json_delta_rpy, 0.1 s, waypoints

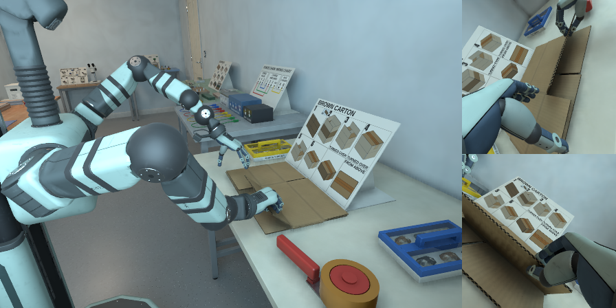R 597 -182 832, 53 32 -79, 82 6 57, 0, tips 13 32 103, 15 42 104, 2 42 104, -11 41 102. L 561 47 877, 1 -2 -100, -81 59 -1, 81, tips 12 10 103, 18 -89 104, 4 -89 105, -11 -90 102. Base. Camera 277 -795 1282, 29 88 -38, 94 -33 -5

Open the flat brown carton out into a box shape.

{"right": {"position": {"x": 0.3, "y": 0.5, "z": 0.2}, "rotation": {"roll": -0.3, "pitch": 1.1, "yaw": -0.2}, "thumb": {"thumb_x": 2.0, "thumb_y": 26.0, "thumb_z": -13.0}, "index": {"index_x": 1.3, "index_y": -13.5, "index_z": -7.0}, "middle": {"middle_x": 1.1, "middle_y": -5.9, "middle_z": -3.2}, "ring": {"ring_x": 1.3, "ring_y": -5.2, "ring_z": -2.6}}, "left": {"position": {"x": -64.0, "y": -10.1, "z": -9.6}, "rotation": {"roll": -1.3, "pitch": -2.7, "yaw": 7.3}, "thumb": {"thumb_x": 0.1, "thumb_y": 0.1, "thumb_z": 0.0}, "index": {"index_x": 0.0, "index_y": 0.3, "index_z": 0.1}, "middle": {"middle_x": 0.2, "middle_y": 0.1, "middle_z": 0.0}, "ring": {"ring_x": 0.0, "ring_y": -0.1, "ring_z": 0.0}}, "base": {"forward": 0.1, "left": -0.1, "turn_left": 0.0}}
